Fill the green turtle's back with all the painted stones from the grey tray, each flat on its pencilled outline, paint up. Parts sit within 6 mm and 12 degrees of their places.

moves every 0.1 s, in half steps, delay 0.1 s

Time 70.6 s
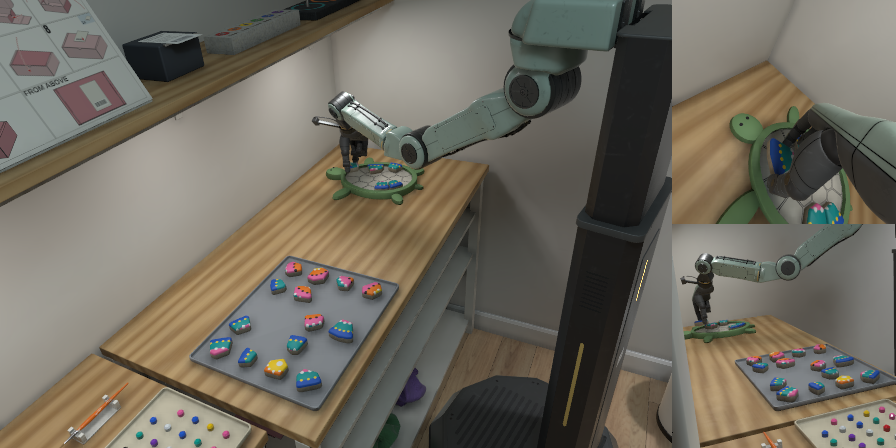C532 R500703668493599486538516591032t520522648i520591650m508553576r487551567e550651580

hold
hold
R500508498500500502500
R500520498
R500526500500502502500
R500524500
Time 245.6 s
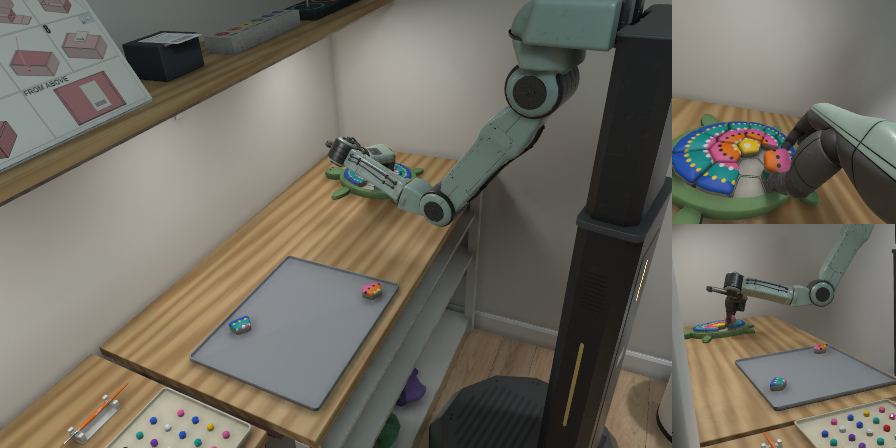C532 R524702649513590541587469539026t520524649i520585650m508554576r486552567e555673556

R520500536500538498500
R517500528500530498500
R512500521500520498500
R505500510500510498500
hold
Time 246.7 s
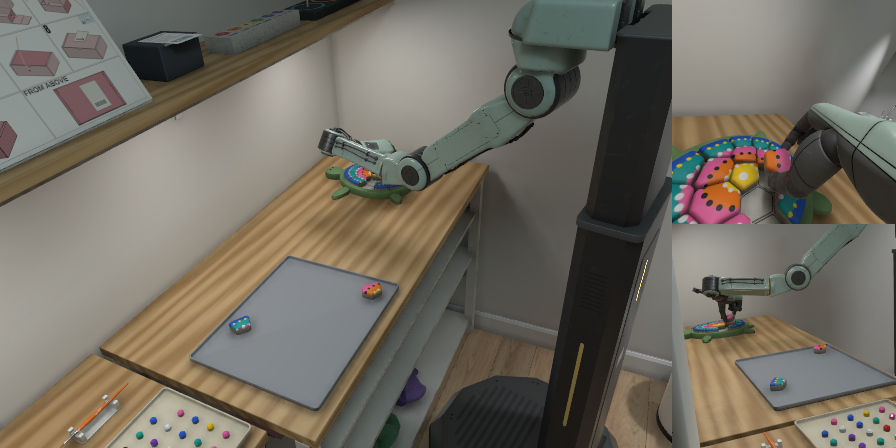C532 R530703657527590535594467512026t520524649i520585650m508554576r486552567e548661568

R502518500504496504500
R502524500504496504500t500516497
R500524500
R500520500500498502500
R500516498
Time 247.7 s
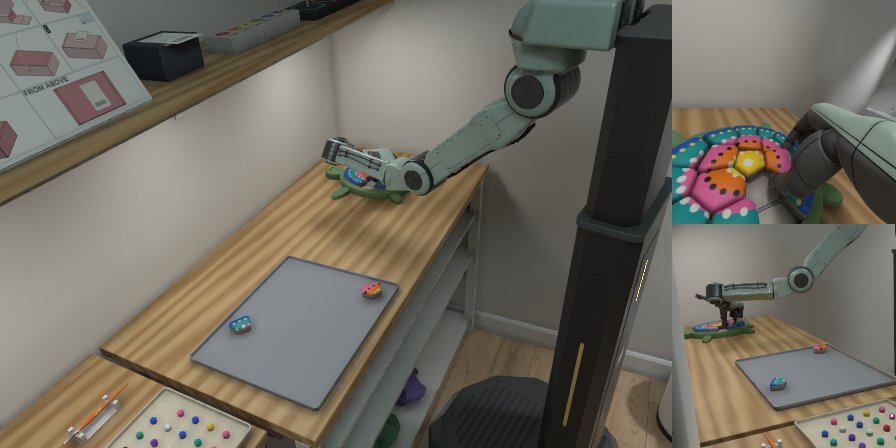C532 R530711657524589538594469514026t519524649i520585650m508554576r486552567e549663566

Rt501512498i501489498
R502502500t500504499i500496499
Rt500499500i500501500
R504500500
R504494500t500499500
R504486500t500499500i500501500
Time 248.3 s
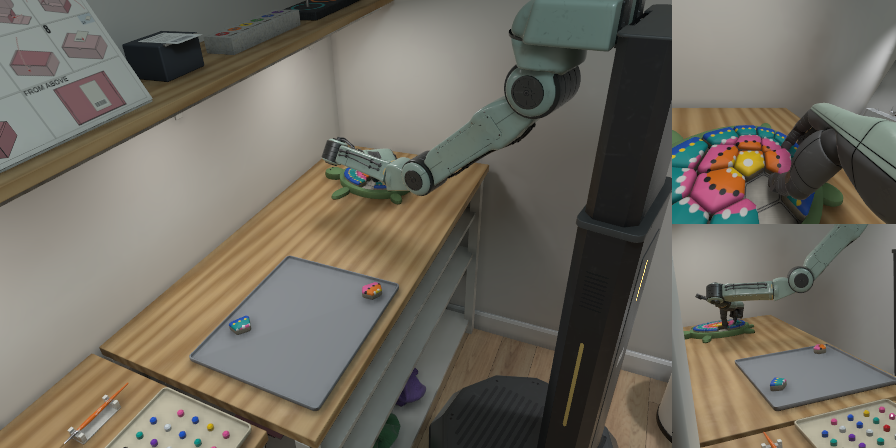C532 R530710657523589538594469514028t519523649i520587650m508554576r486552567e550664566

R502468500t500497500i500504500m500499502r500499502
R500456498t500494500i500507500m500499507r500498506
R494460482500494500500i500507500m500498509r500497508
R490474463498486500500i500505500m500499509r500498508
R491484447496480500500m500500507r500499506
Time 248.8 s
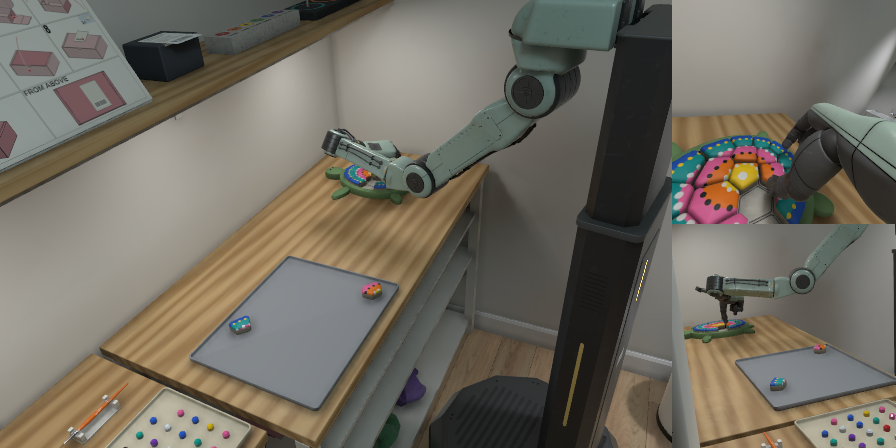C532 R530702654522590538594470518036t519518649i520594650m508552583r487549574e552668562

R492488437494476503500
R491492429494474503500r500500502
R490496419494470503500
R489498413492466501500
R488498403490462501500
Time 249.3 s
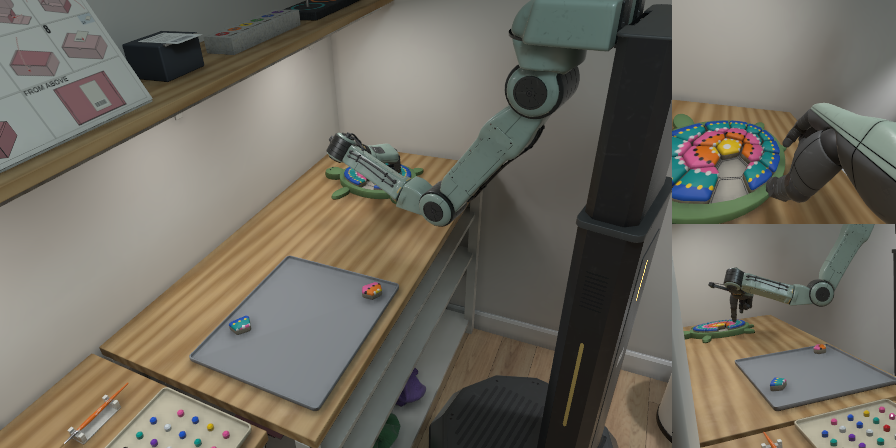C532 R526699635509592538586474543038t519517649i520595650m508552589r487548579e563682544

R485500389490458501500
R484502381490454499500
R484502375488452499500
R484504375486452497500
R482506375486450497500m500500501
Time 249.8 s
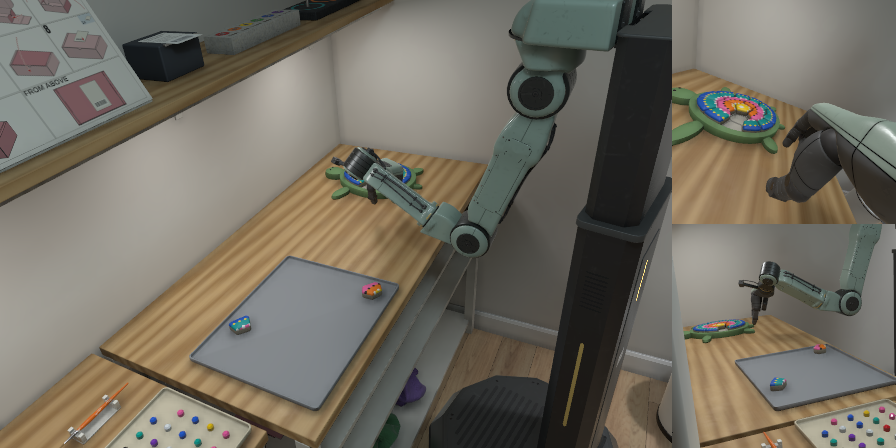C532 R522699602495595529560479577038t519517649i520595650m508552589r487548579e581691525

R482506375487450495500
R482508373487450495500
R480510373487450493500
R480510375487450493500
R478512374489448491500
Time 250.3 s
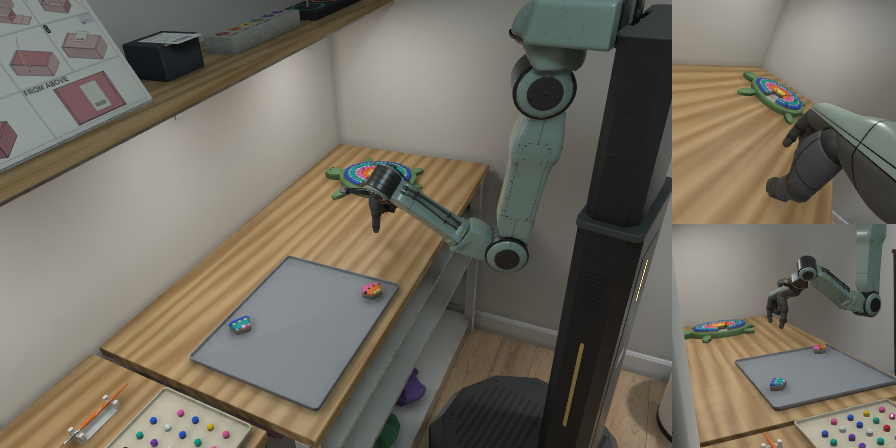C532 R517701567490598516517486598038t519517649i520595650m508552590r487548579e596693516

R478514374489448491500
R478514374489450491500
R477516372491450489500
R478514382493452489500
R482508399493458491500
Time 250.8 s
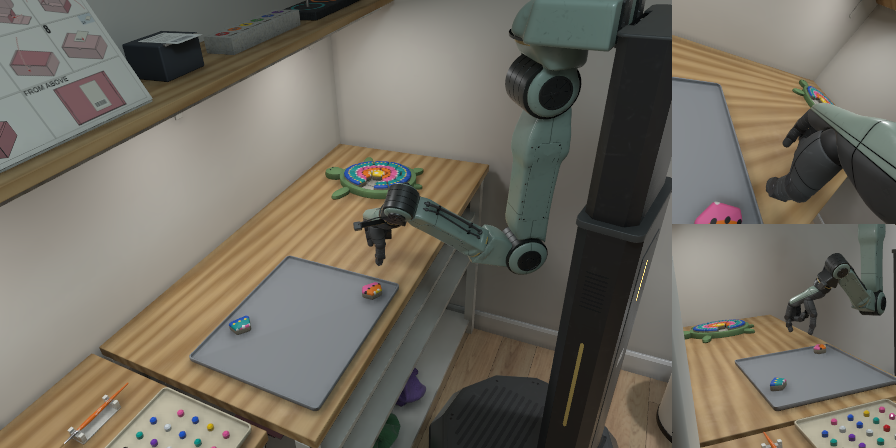C532 R512704532495600506469493595038t519517649i520595650m508552590r487548579e601694515

R484506421493468493500
R488512439495476494500
R492514463496486496500
R496508484498494498500
R498502496498498500500
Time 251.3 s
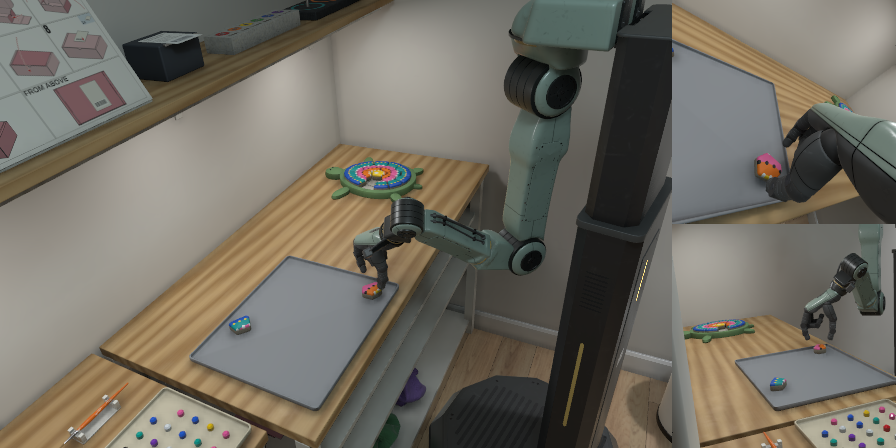C532 R509707515499600502448498585038t519517649i520595650m508552590r487548579e599694515

R498500500
hold
hold
R500516500t500502500i500498500
R500530498500498500500t500505500i500495500
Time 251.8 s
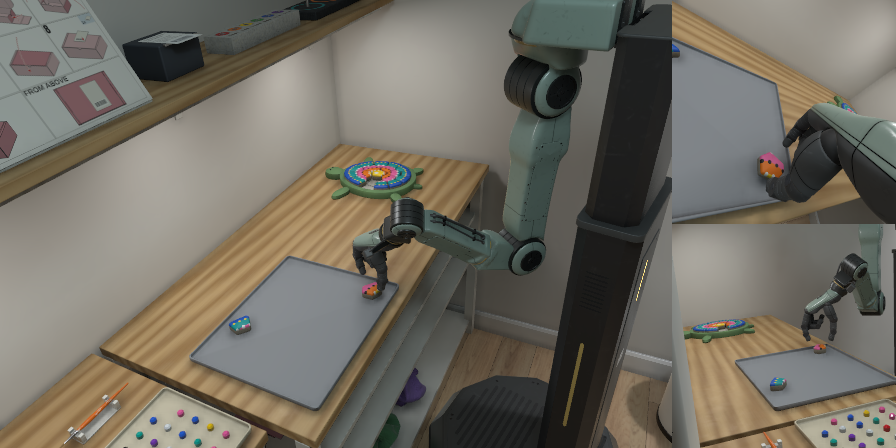C532 R509707515499600501447498585038t519517649i520595650m508552590r487548579e600694515

R500534498
R500530500t500504500i500495500
R500524500t500504500i500495500
R500514500i500495500
Rt500504500i500495500
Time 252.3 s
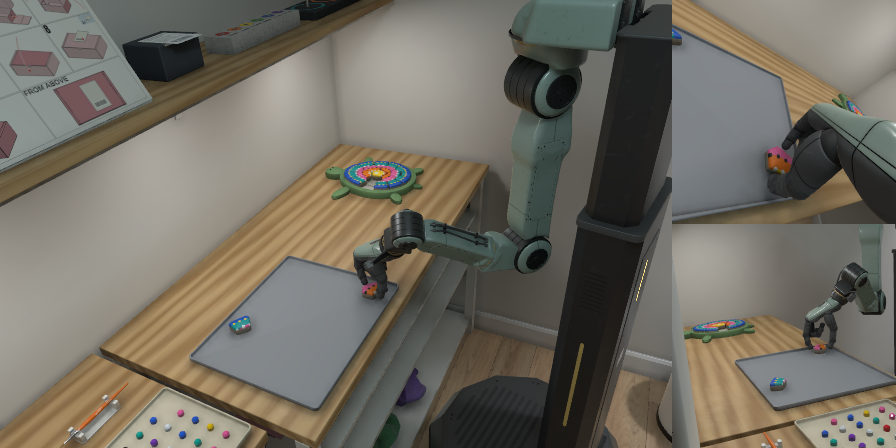C532 R509715515499600501446498584028t519523649i520588650m508552590r487548579e603694516

Rt500504500i500495500
Rt500504500i500495500
Rt500504500i500498500
Rt501504499i501495499m499500499
Rt501509498i501490498m500500496r500500497
Rt501513497i502486496r500500496
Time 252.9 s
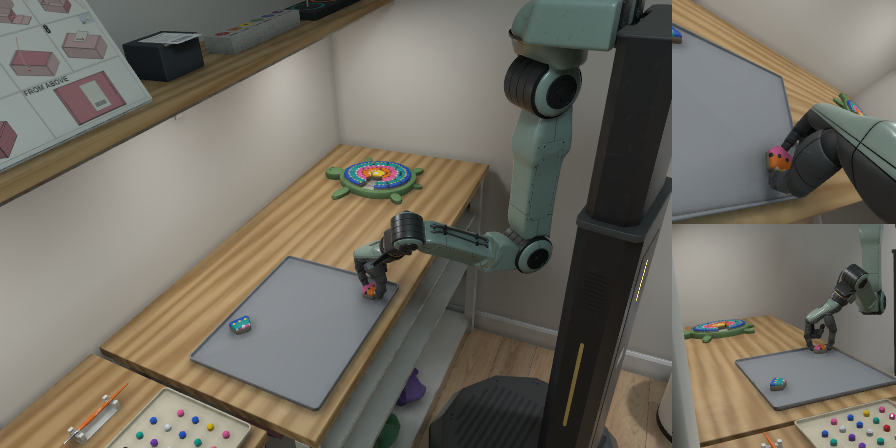C532 R509715515499600501446498584022t519527648i520583650m508552588r487548579e604694516

R500494500i502487497m500500496
R500484500t501515497i502486497m500500496r500500497
R500470500m500500496r500500497
R500462504500498500500i502485497m500500496r500500497
R494460525498492500500t501516497i502485496m500500496r500501497
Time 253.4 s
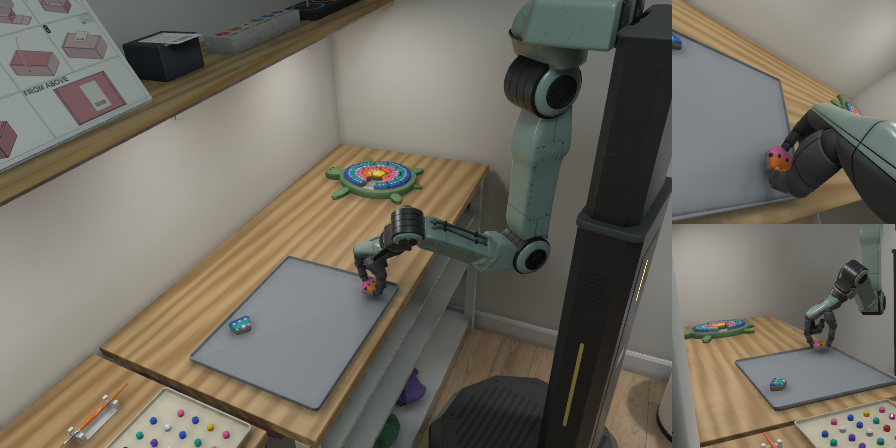C532 R509710515499600501446498584021t519527648i520582650m508552582r487548573e601694516

R491462547498486498500t502516497m500500496r500501497
R488472563498480498500m500500496r500501497
R487482572498476498500m500501497r500501497
R489488573498474498500
R489492575498474498500
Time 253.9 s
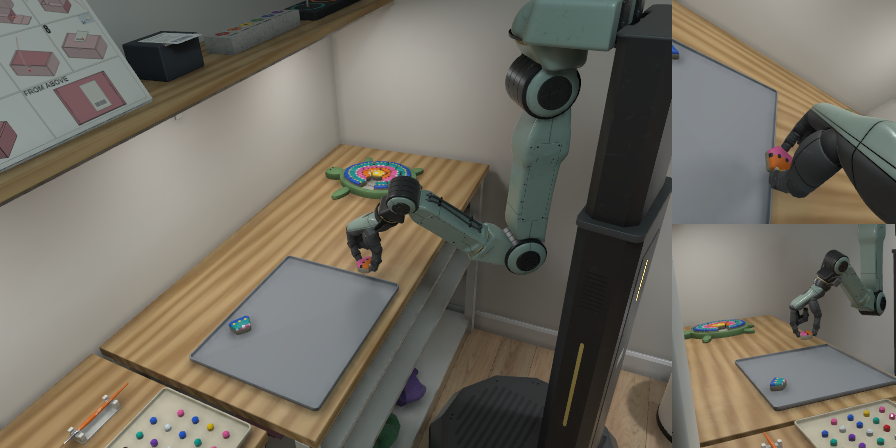C532 R506703532501600498431502572021t519527649i520581650m508553576r486550568e600694516

R489498575498474496500r500502499
R489500575498474496500
R489500575500472498500
R490500579500470498500
R492500583498470496500
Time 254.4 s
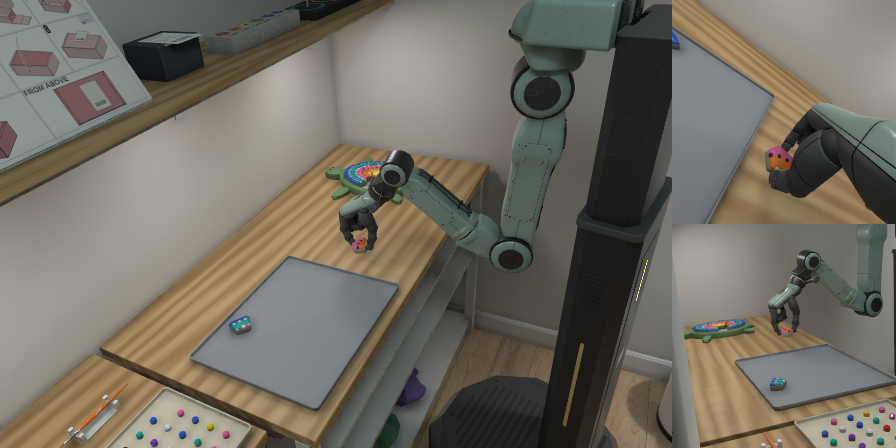C532 R503703553505600496414507550021t519527649i520581650m508553576r486552567e594693519

R492498585498470496500
R491498595500464496500
R494498605499458494500
R497498615499454492500
R500498625499450492500
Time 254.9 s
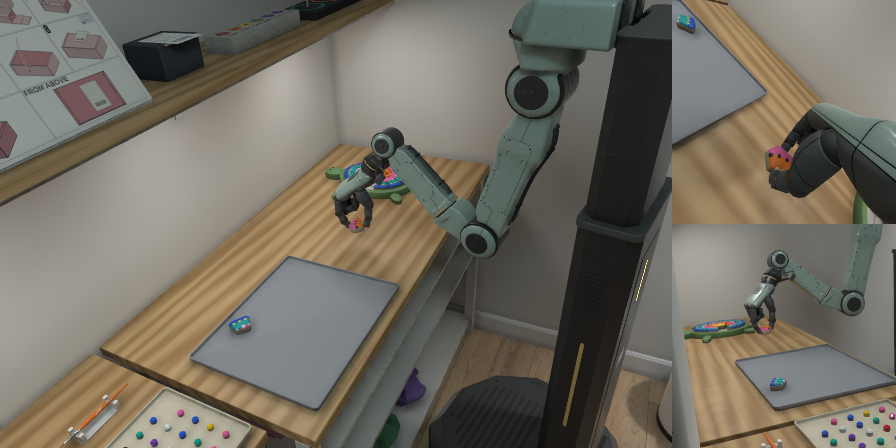C532 R501703581512599497402513516021t519527649i520582650m508553576r486552567e579689535

R503498628501448492500
R508496622501448492500
R511496615503448492500
R515498609503450492500
R518498605505452493500
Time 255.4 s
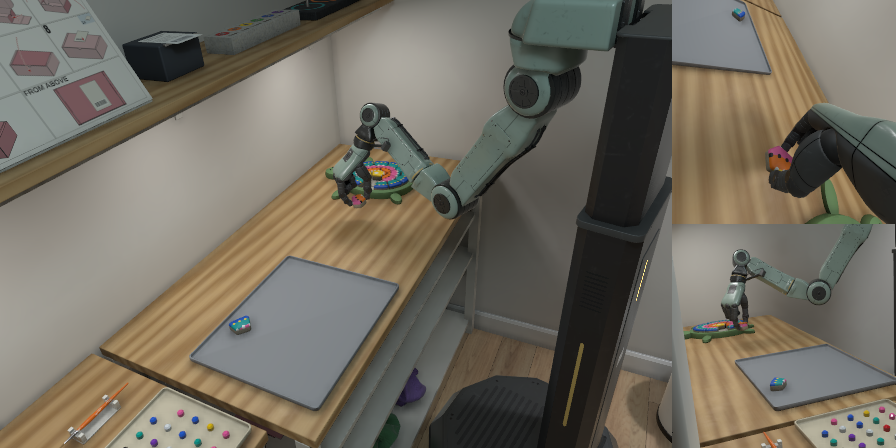C532 R504702614520598505408520467021t519527649i520582650m508553576r486552567e566675563

R522498600505452493500
R525500596505452493500
R529500590505452493500
R533500587507454493500
R532498581508456495500
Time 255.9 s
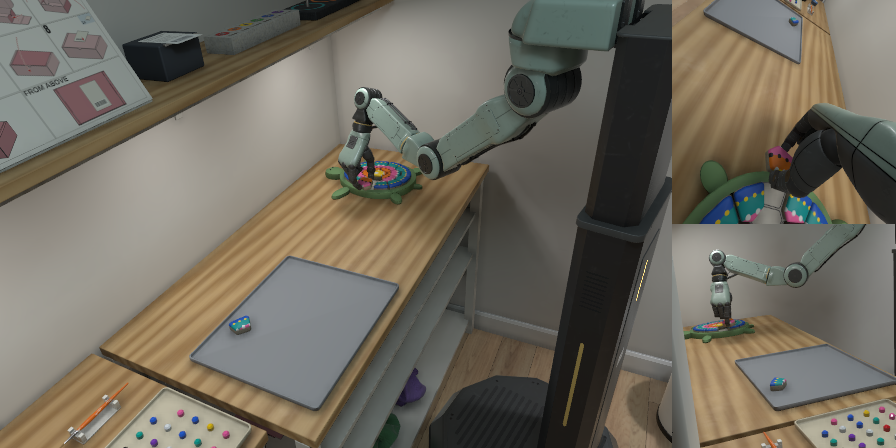C532 R511703641520596519433527431021t519527649i520582650m508553576r486552567e561656583

R531498571508458497500
R528500560508464497500
R522500544506474497500
R515498527504484498500
hold
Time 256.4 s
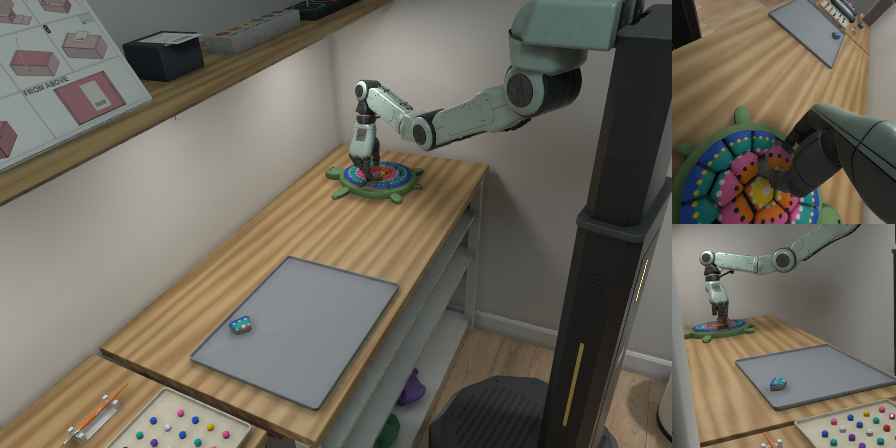C532 R518703656516595528456532416021t519527649i520582650m508553576r486552567e559643593

hold
R500500498
hold
hold
hold
R500510500
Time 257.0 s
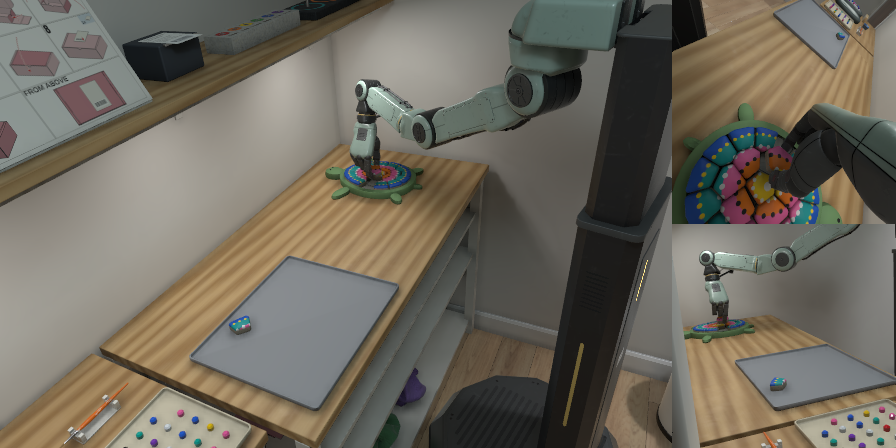C532 R518703656516594529456533416021t519527649i520582650m508553576r486552567e559643593

R500520500502500500500
R500524498
R500524498
R500520500
R500516500
